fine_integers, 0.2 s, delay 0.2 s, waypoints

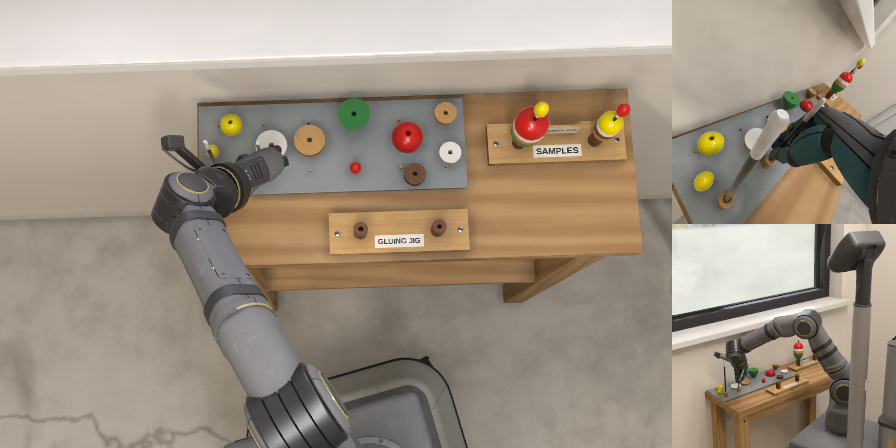R 535 25 63, 28 3 -96, 9 -100 0, 0, tips 13 33 105, 18 44 106, 3 43 106. Camera 187 6 1318, 18 -5 -98, -27 -96 -1
53467,2480,6320,-30934,-1410,-4422,0,1308,3319,10495,1789,4386,10570,345,4346,10559

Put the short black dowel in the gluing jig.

53472,2465,7373,-30930,-1288,-4449,0,1307,3622,10357,1794,4193,10432,355,4289,10546
